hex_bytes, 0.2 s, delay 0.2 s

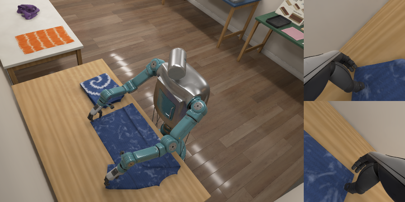R -257 1453 1066, 2 100 1, -82 2 -57, 46, tips 14 17 124, 21 77 125, 4 77 125. L -82 1459 594, 0 100 0, 82 0 57, 46, tips 15 -17 125, 21 -77 126, 4 -77 126. Base. Camera 1504, 9 75 66, 99 -12 0

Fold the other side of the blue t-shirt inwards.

7FD80E8918008008008588008008008008008008008008007F87FA87280080080085D800800800800800800800800800800800800
